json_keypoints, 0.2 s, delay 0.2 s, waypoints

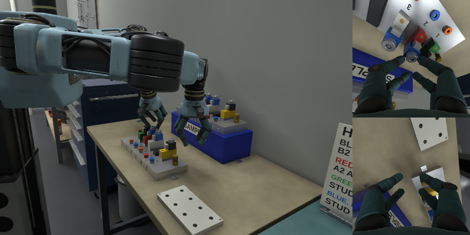R 467 -100 990, 0 0 -100, -100 4 0, 32, tips 19 -24 131, 19 24 131, -19 24 131, -19 -23 131. L 377 144 969, 20 31 -93, -84 54 0, 23, tips 19 19 130, 19 -20 131, -19 -10 127, -19 10 127. Base. Camera 263 -788 1288, 20 93 -30, 98 -21 2
{"right": {"points": [467.5, -99.9, 1110.2, 493.3, -100.9, 990.1, 441.3, -99.0, 990.2], "thumb": [18.7, -24.0, 131.3], "index": [18.6, 24.3, 131.1], "middle": [-18.6, 23.6, 131.1], "ring": [-18.6, -23.4, 131.0]}, "left": {"points": [353.9, 107.1, 1080.6, 359.6, 155.8, 969.1, 395.4, 132.5, 968.9], "thumb": [19.3, 19.1, 130.3], "index": [18.6, -19.9, 131.3], "middle": [-18.6, -9.7, 127.3], "ring": [-18.6, 10.0, 127.4]}, "base": [0.0, 0.0, 0.000]}

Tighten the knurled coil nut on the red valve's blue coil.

{"right": {"points": [467.5, -99.8, 1110.2, 492.9, -100.8, 990.1, 441.0, -98.8, 990.3], "thumb": [18.7, -23.9, 131.4], "index": [18.6, 24.4, 131.0], "middle": [-18.6, 23.6, 130.5], "ring": [-18.6, -23.9, 130.4]}, "left": {"points": [370.5, 102.7, 1080.3, 346.7, 146.3, 969.0, 388.7, 148.9, 969.0], "thumb": [19.3, 19.2, 130.2], "index": [18.6, -19.7, 131.1], "middle": [-18.6, -16.5, 129.3], "ring": [-18.6, 16.0, 129.4]}, "base": [0.0, 0.0, -0.001]}
